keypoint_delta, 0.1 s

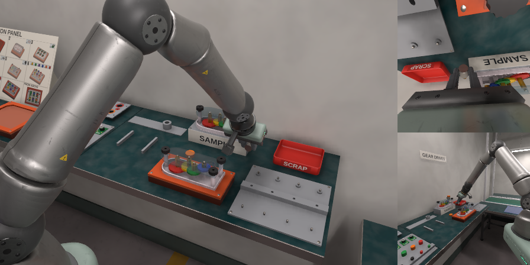R 154 538 779, 26 84 48, -88 0 48, 22. Base. Camera 601, 0 54 84, 100 0 0

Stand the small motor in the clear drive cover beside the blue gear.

R482446508496507478534515453 B500500500
